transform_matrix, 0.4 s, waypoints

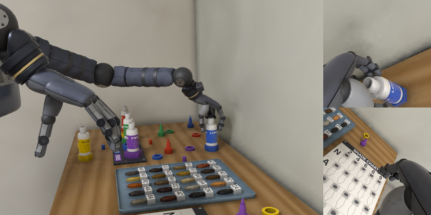R 406 -314 238, 0 0 -100, 96 30 0, 96, tips 15 -12 123, 21 106 124, 4 106 125, -13 107 122, -28 104 102. L 699 383 86, 0 0 -100, -93 -38 0, 50, tips 15 -13 125, 24 -78 125, 6 -78 126, -10 -40 66, -21 -39 60. Base. Camera 573 -849 395, -5 98 -18, 100 4 -5
right matrix: -0.296 0.955 -0.001 0.406 0.955 0.296 -0.003 -0.314 -0.003 -0.001 -1.000 0.238; gripper: 0.096; thumb: 0.015 -0.012 0.123; index: 0.021 0.106 0.124; middle: 0.004 0.106 0.125; ring: -0.013 0.107 0.122; little: -0.028 0.104 0.102
left matrix: 0.377 -0.926 0.000 0.699 -0.926 -0.377 -0.003 0.383 0.002 0.001 -1.000 0.086; gripper: 0.050; thumb: 0.015 -0.013 0.125; index: 0.024 -0.078 0.125; middle: 0.006 -0.078 0.126; ring: -0.010 -0.040 0.066; little: -0.021 -0.039 0.060
base: 0.000 0.000 0.000

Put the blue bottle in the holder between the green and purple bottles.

right matrix: -0.296 0.955 0.000 0.406 0.955 0.296 -0.003 -0.315 -0.003 -0.001 -1.000 0.238
left matrix: 0.378 -0.926 0.001 0.699 -0.926 -0.378 -0.001 0.383 0.002 -0.001 -1.000 0.080; gripper: 0.035; thumb: 0.015 -0.020 0.125; index: 0.024 -0.070 0.125; middle: 0.006 -0.068 0.126
